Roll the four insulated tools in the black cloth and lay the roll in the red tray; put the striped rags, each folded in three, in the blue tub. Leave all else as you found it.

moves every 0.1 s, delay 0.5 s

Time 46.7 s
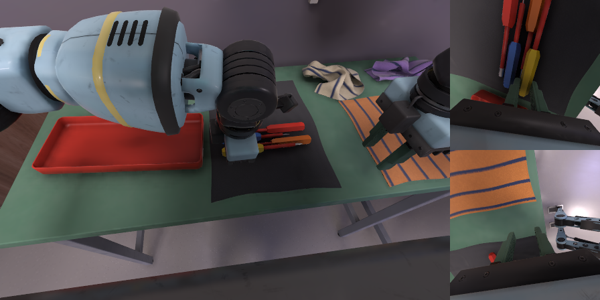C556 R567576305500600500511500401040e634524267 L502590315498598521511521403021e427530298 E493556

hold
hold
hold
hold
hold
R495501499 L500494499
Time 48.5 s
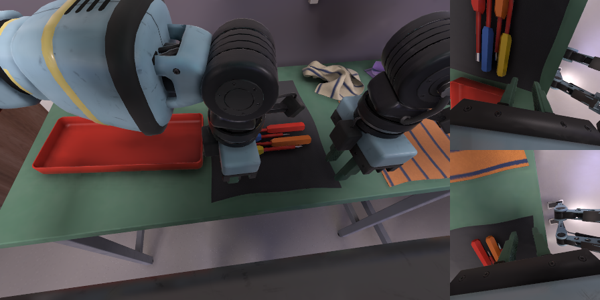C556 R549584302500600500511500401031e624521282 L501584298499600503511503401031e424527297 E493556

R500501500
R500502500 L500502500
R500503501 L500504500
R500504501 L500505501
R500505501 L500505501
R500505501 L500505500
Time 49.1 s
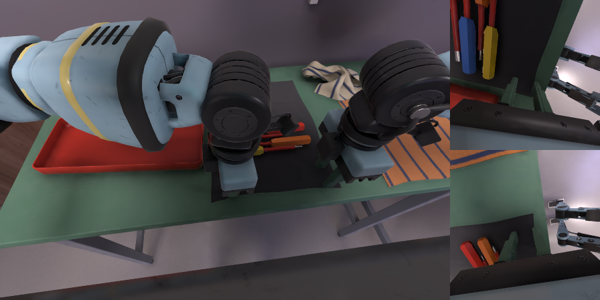C556 R547589301500600500511500401031e621522285 L500589295500600500511500401031e423532297 E493556

R500505501 L500505500
R500505500 L500505501
R499504500 L500503501
R499503500500500500497 L500502501
L500502501500500500497
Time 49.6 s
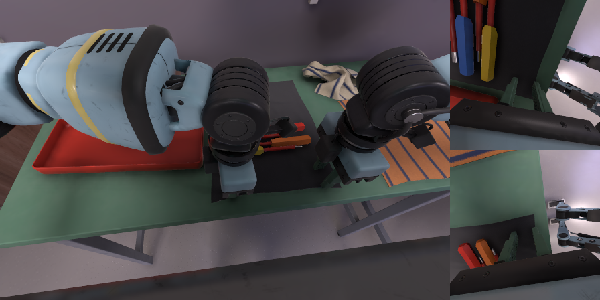C556 R547591302500600500511500401031e621523285 L500591296500600500511500401031e423533298 E493556

R500503500 L500502501500500500509
hold
hold
hold
hold
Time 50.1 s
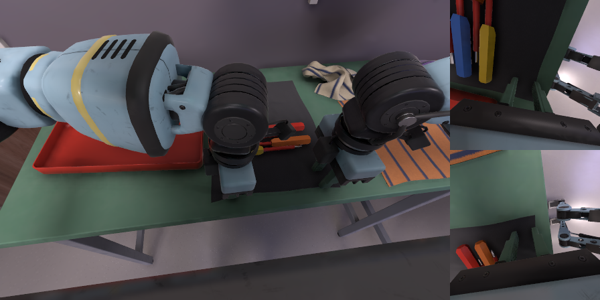C556 R547592302500600500511500401029e621524286 L500593296500600500511500401031e424534298 E493556

R500502501500500500497 L500502502500500500496
R500502502500500500492 L500501503500500500490
R499502503500500500504 L499501504
R499502504500500500496 L499501504500500500496
R499502504 L499501504
R500502504500500500495 L499501504501499500496
R500502504 L499501504
R500502504500500500494 L499501504500500500493
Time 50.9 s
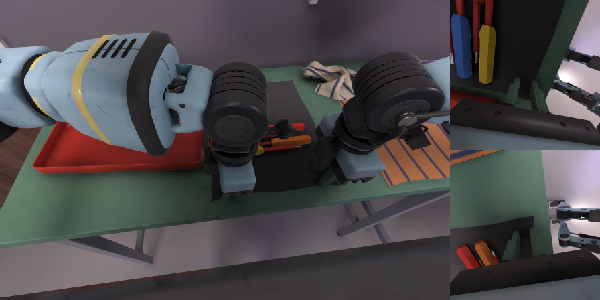C556 R547592302500600500511500401021e621524286 L501592296500600500511500401020e424534298 E493556

R499502505500500500494 L499502505500500500493
R499502505 L499501505500500500495
R500502505501500500495
hold
R500502502
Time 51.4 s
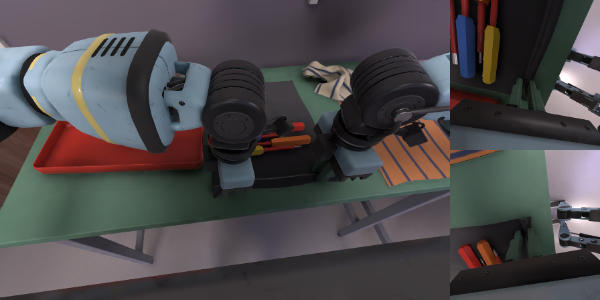C556 R546592304500600500511500401013e620524287 L500592297500600500511500401013e423534298 E493556

hold
hold
R500500502 L500499502
R500497503 L500496502
R500491504 L500491503
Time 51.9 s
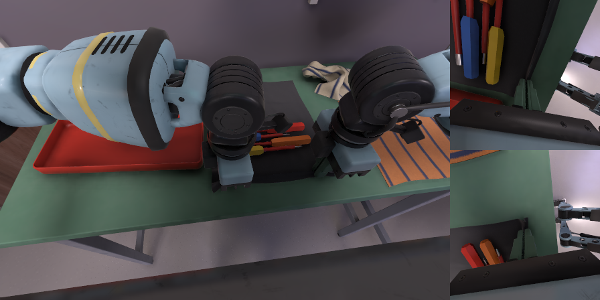C556 R546592305500600500511500401002e620524287 L500592299500600500511500401002e423534298 E493556

R499487504 L500487503
R499486506498500500500 L499486504499500500500
R499487508497499500500 L499487507497500500500
R499488510497499500500 L498488509496500500500
R499490511497500499500e494493504 L499489510496500500500
R499491511496500499500e492492505 L498491511496500499500
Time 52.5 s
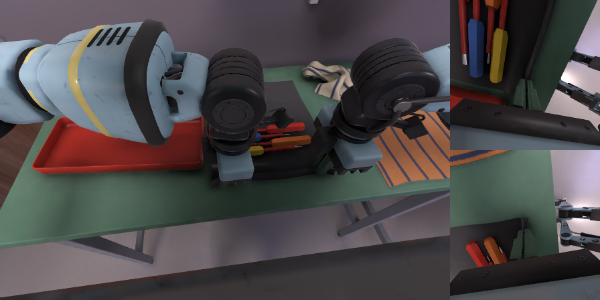C556 R546590306500600500511500401002e620523287 L500590300500600500511500401002e423533297 E493556

R498492512496500499500 L498493513496500499500
R498494514496500499500 L498494513496500500500
R499496514496500499500 L498496513496500500500
R499498514496500500500 L498498514496500499500
R498499514495500500500 L498499514496500499500
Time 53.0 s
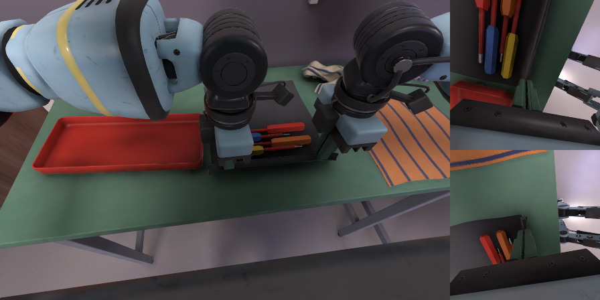C556 R546583311501600495511495401002e618520288 L500583304500600494511494401002e423531297 E493556

R498501514495500499500 L498501513495500500500
R498503514495500499500 L498504513495500500500e506501501
R499505514495500499500 L498505514495500499500
R499506513495500499500 L498506513495500499500
R499508511495500499500 L498508511495500500500
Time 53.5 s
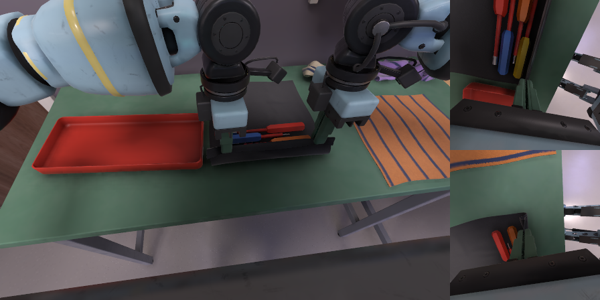C556 R545580318501599487511487402002e614519291 L499580312502599487511487402002e423531297 E493556

R499509510496500499500 L498509509495500500500
R499508507497500500500 L499508506496500499500
R500505504498500500500 L499506504
R500502502
hold
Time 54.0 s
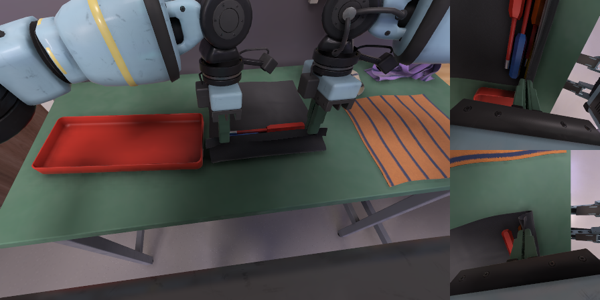C556 R544583325503597477511477403002e608521296 L498583319503597477511477403002e426533298 E493556

L500500500
hold
hold
R500500500500500500510 L500500501500500500510
R500500501500500500507 L500500501500500501507
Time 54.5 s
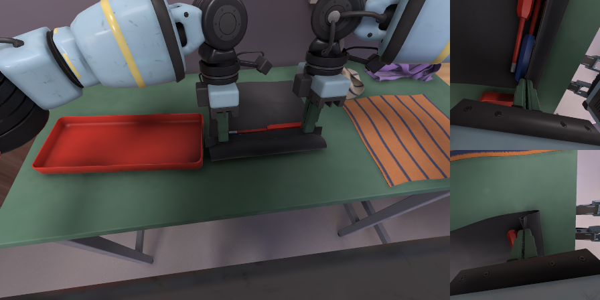C556 R543586328503596473511473404002e604523299 L497586321504596473511473404002e428536298 E493556

R500500502501500500500 L500499502501500501500
R500499502502500500503 L500499502502500500506
R500499502503500500500 L499499502503500500500
R499499503503500500508 L499499503503500500506
R499499504504500501500 L500499504503500501500
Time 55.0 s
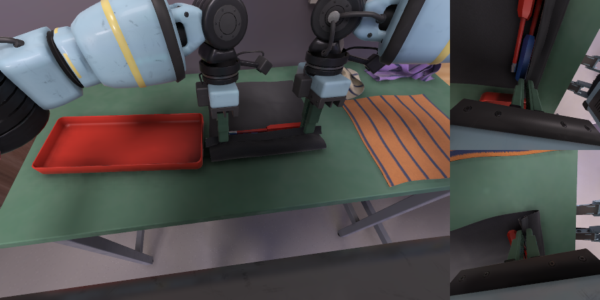C556 R543586328503596473511473404012e604523299 L497586322503596473511473404012e429536298 E493556

R499499505504500501506 L500500504504500501507
R500500504504500500500 L500500504505500500500
R499500505504500500506 L499500505504500500506
R499499505504500501500e501494498 L498499506504500501500
R500499505504500501503e502496498 L499499505504500501500
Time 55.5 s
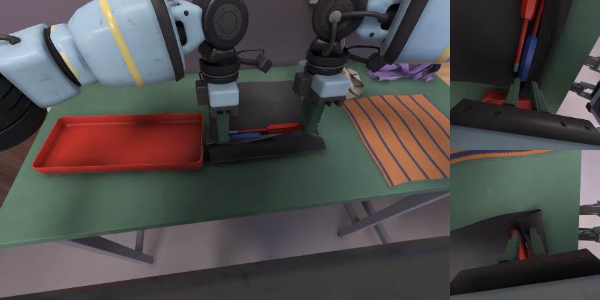C556 R543585330503597477511477403021e605522299 L497585323503597477511477403021e428535298 E493556

R500500503504500500500e501499499 L500500503503500500500
R499501502e500500500 L500501502502500500500
hold
L500500501501500500503
L500500500
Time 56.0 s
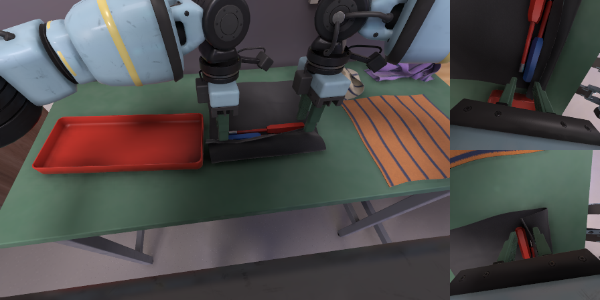C556 R543585332502599485511485402036e606521298 L497585326502599485511485402034e428534298 E493556

hold
hold
hold
R500500500502500501500 L500500499502500501500
R500500499505500501500 L500500497504500501500
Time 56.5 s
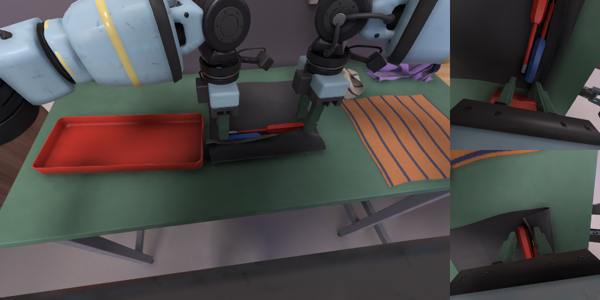C556 R543585333502599488511487401036e606521298 L497585327502599488511488401037e427533298 E493556

R501500498508500501500 L501499494507500501500
R501500498510500501500 L501499493510500501500
R501501498510500501500 L501501493511500501500
R500502500509500501500 L501503494509500501500e496492499
R499502504507500501500 L500503500505500501500e500495500
R499501508506500501500 L499502507
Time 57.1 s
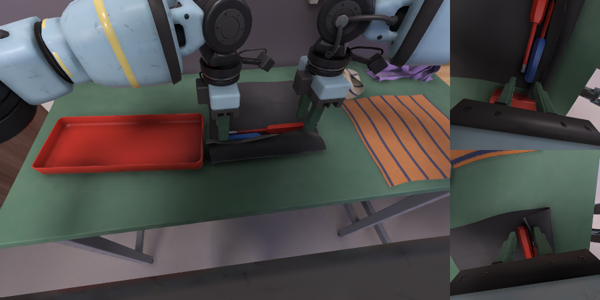C556 R543585333501600491511491401036e607521297 L497585326501600491511491401037e427533298 E493556

R499500509505500501500 L498502511
R499499509504500501500 L498501512
R498499510505500501500 L499501512501500500500
R498499511506500501500 L499500512503500500500
R498499509505500500500e499495500 L498500512503500501500
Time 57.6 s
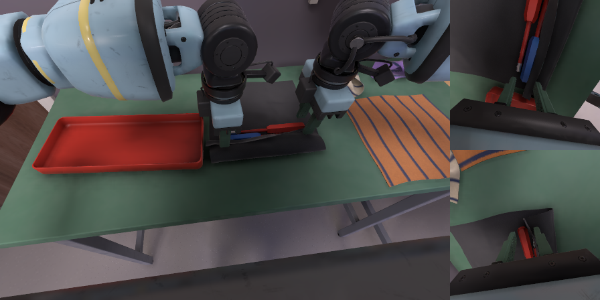C556 R543585333500600508511508401036e611520294 L497585323499600507511507401037e424530297 E493556

R498499508504500500500 L498499512503500501500
R497498509505500499500 L498498512503500499500
R498497509506501498497 L498498512504500498496
R497494506506501495500 L498494509504501496500
R497492503506502493497 L498491506503501493496
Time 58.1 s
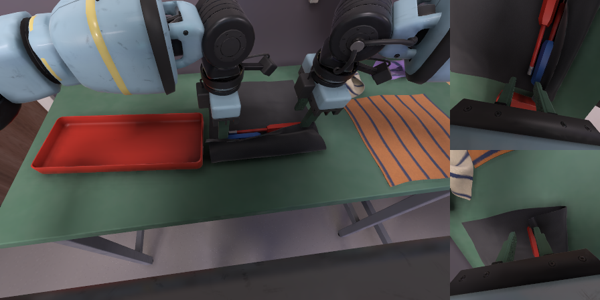C556 R542585338498598517511518402036e611521293 L497586329499600509511509401037e425530298 E493556

R497491502505502492500 L497489504503501491500
R498493501504502493500 L497490503503501492500
R498495500502502495500 L498492502502501494500
R499497500501501496500 L500494501502501496500
L500497501501501498500
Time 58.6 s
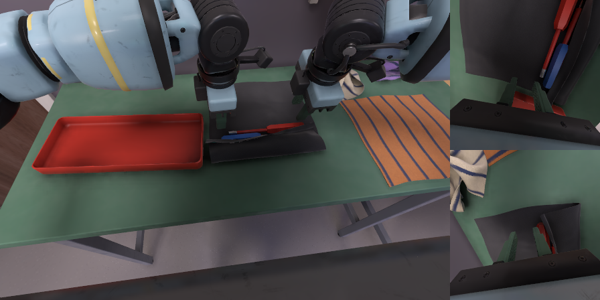C556 R541584343502596527511526404033e609519295 L496585335502599515511515402033e424530297 E493556

hold
hold
hold
hold
R500500498499501500500 L499500496499500501500
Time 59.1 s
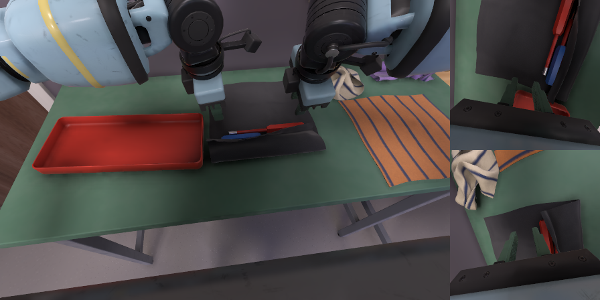C556 R540580343514594532511531405031e603515298 L495580337515597519511517402031e416531296 E493556

R501499495497501499500 L499500491497500502500
R502499491494500498500 L499499484495499503500
R502498488491500498500 L499499478494499505500e503492500
R502498486490500498500 L498498476493500506500
R503499485489500498500 L497499476492500506500
R503500483488500497500 L497501477492499505500
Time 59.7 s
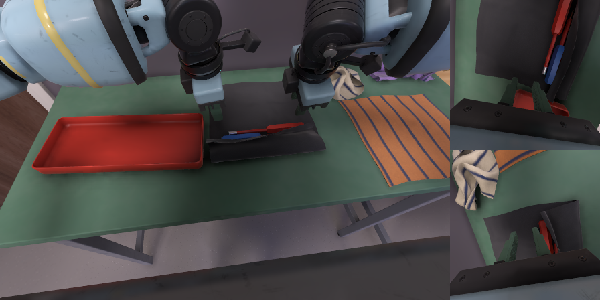C556 R540580342514594531510530405031e603515298 L494580336514597518511517402031e416531296 E493556

R503503482487500497500 L498504478493499505500
R503509486490500498500 L499512484495500504500
R503514492495500499500 L500518491
R501513497498501499500e497501502 L500517496
R500510499e497501502 L500512498
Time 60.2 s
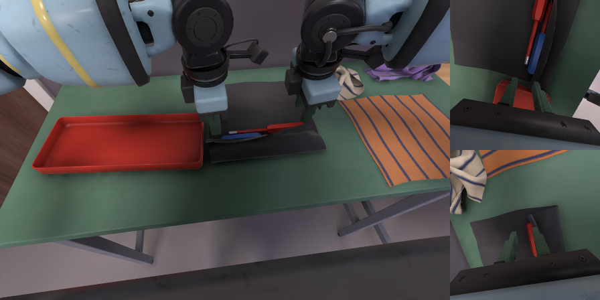C556 R541580335518597514511512401031e602514298 L493579324505600506511505401031e417528296 E493556

R500505500500500500500 L500506499
hold
hold
hold
R498500500500500501500
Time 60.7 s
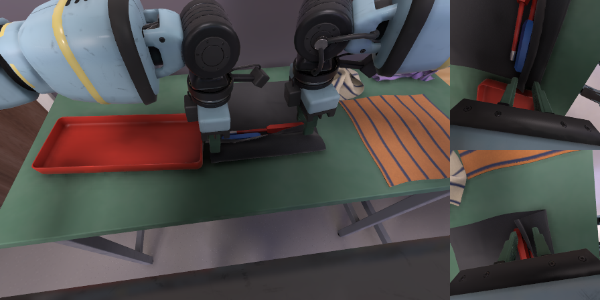C556 R542585330521598502511500401031e601516299 L493586318500600500511500401031e418531296 E493556

R496500500500500502497
R494500499500500504500 L500501501
R492500498499500506500 L500501501500500500497
R492501498499500507500 L500501501500500500509
R492501499499500507500
R493501499499500505500
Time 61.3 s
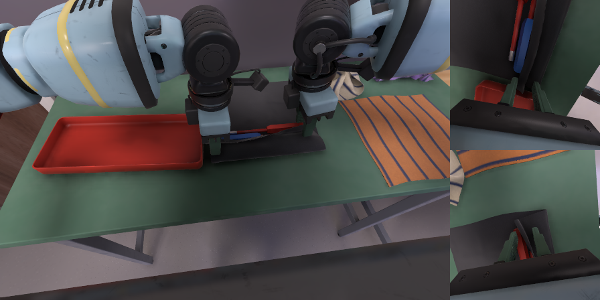C556 R542586330520598502511500401031e601517300 L493587318500600500511500401031e418532297 E493556

R495501499500500503500 L500501500
hold
R500500500500500501500
hold
R500500500500500500492 L500500501500500500490
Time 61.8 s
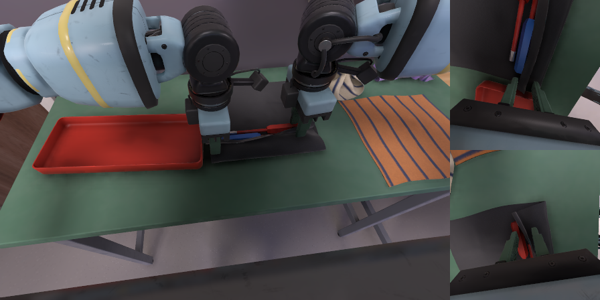C556 R538586330510599501511500401028e603519299 L493588318500600500511500401030e418532297 E493556

hold
hold
hold
R500500500500500500492 L500500500500500500492
hold
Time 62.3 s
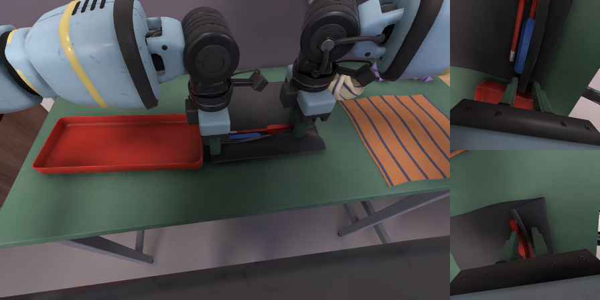C556 R537586329507600501511500401028e603520299 L493588318500600500511500401030e418532297 E493556

hold
hold
R500500500500500500488 L500500500500500500494
L500500500500500500494
hold
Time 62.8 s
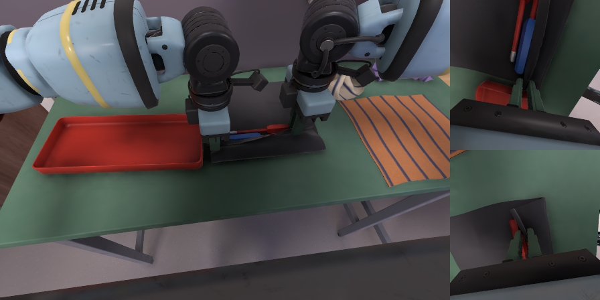C556 R537586329507600501511500401012e603519299 L493588319500600500511500401012e418532297 E493556

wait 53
R500499501 L500498501499500500500
R500498502499500500500 L499497503
R499496503 L499495504499500500500
R499496503498500500500 L499494505498500500500
R500496504498500500500 L500494506498500500500
R500497506498500500500 L499495508498500500500
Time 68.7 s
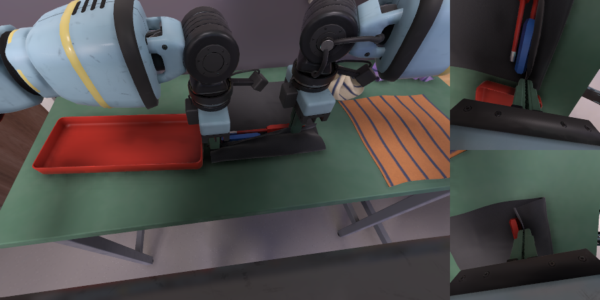C556 R537586329507600501511500401002e603519299 L493588319500600500511500401003e418532297 E493556

R499498508 L499496509498500500500
R499500508499500499500 L499498509
R499501507 L499500509498500500500
R499501507499500500500 L499501509
R500501507 L499501509499500499500
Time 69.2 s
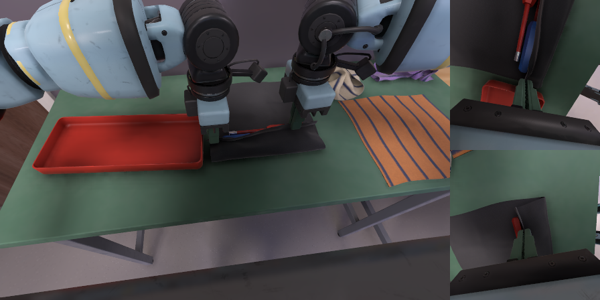C556 R537585331507600498511498401002e602519299 L492585321500600498511497401003e419532297 E493556

R500501507 L499501510499500499500e504498501
R500501507 L498501510498499500500
R499501506 L499501509
R499501505 L499501506499500500500
L499501504
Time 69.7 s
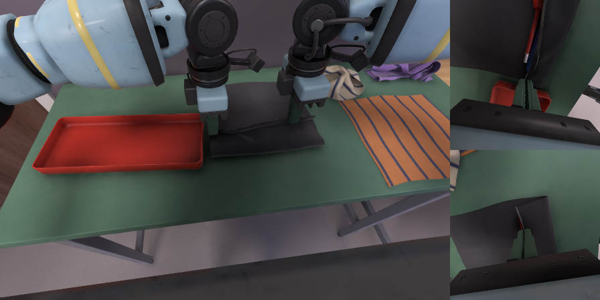C556 R536584335508600496511496401002e600520301 L492584326500600494511494401003e422532297 E493556

R500500501
R500500501499500500500 L500500501
hold
R500500500
hold
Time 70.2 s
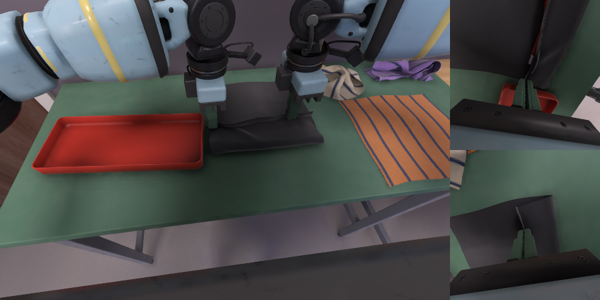C556 R536585338507600496511495401002e598520302 L491585331501600492511492401003e424532297 E493556

hold
R500500500
hold
R500501501 L500501501
R500501502 L500502502
R500502503 L500503504
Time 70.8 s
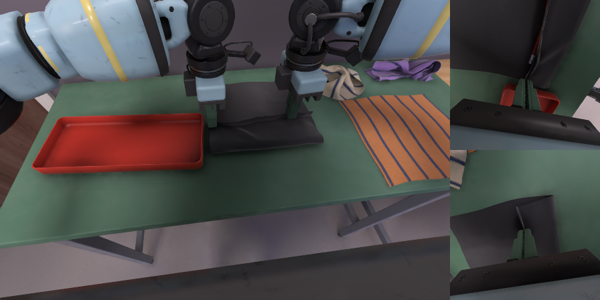C556 R536585339507600495511495401002e598520302 L491585331501600492511492401003e424532298 E493556

R499504504 L500504505
R499506503e497498501 L500506504
R500507502e498500501 L500507503
R500506501 L500508502
R500507500 L500508501
R500506500 L500506501
R500504500500500500510 L500504501
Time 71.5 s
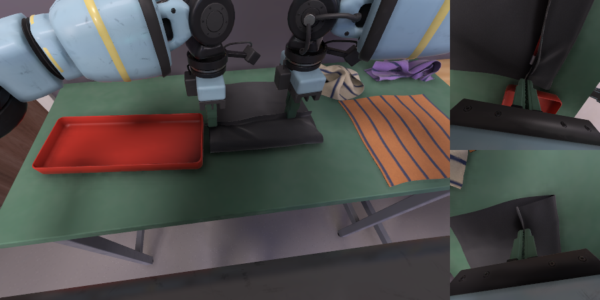C556 R536586340507600495511495401002e597521302 L491586333501600492511492401003e425533298 E493556

R500502500500500500504
R500502500500500500497 L499501501500500500506
R500501501500500500503 L499500502
R500500503500500500513 L500500502500500500506
R499499503501500500500 L501499503
